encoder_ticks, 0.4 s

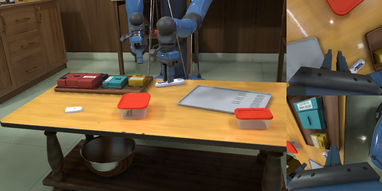R joints -12 -6 144 0 -113 -78, 406 -147 95, 41 9 -91, -91 2 -41, 0. L joints -17 56 47 0 -103 152, 690 23 91, 0 0 -100, -71 -70 0, 19. Torso joints 237. Base. Camera 1950 141 505, -92 -17 -36, -16 99 -6
1910,1980,3686,2046,761,1161,0,1849,2687,2580,2048,877,3775,19,237,0,0,2048

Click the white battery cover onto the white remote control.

1908,1981,3686,2044,761,1162,0,1850,2686,2581,2049,877,3775,19,237,21,-67,2184
